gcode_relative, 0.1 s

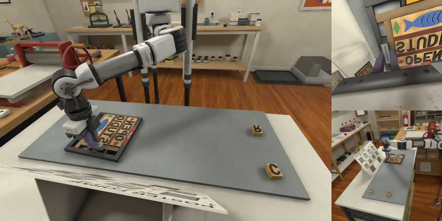R 839 -124 70, 0 0 -100, -100 8 0, 15. Base. Camera 1160 203 469, -79 -16 -59, -17 98 -4

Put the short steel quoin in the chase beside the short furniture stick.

G91 G1 X-0.7 Y-0.2 Z-2.8 A1.6 B-0.2 C0.3 S8.7
